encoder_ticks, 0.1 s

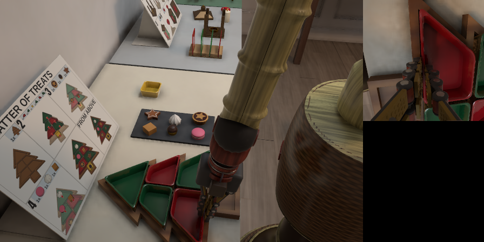R joints -44 6 60 103 -51 6 -11, 338 265 825, 15 3 -99, 95 26 15, 4. Torso joints 292. Camera 226 685 1481, 30 -70 -65, -92 -40 1
1549,2119,2729,3217,1469,2115,1926,4,292

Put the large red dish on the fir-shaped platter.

1549,2119,2730,3216,1469,2115,1926,18,292
